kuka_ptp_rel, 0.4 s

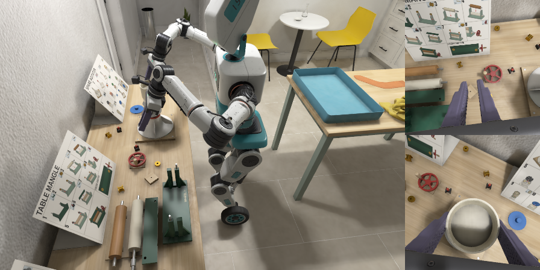R joints 107 28 -86 105 -92 83 54, 499 -42 1070, 38 16 -91, 40 -91 1, 89. L joints 122 63 -95 115 -90 92 58, 481 301 1110, 44 6 -90, 13 -99 -1, 19. Torso joints 350. Base. Camera 269 1071 1791, -4 -72 -69, -100 5 1

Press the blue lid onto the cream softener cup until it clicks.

R: PTP_REL {A1 0.00, A2 -0.02, A3 -0.02, A4 -0.05, A5 0.00, A6 -0.01, A7 -0.02}
R: GRIP(107.9)
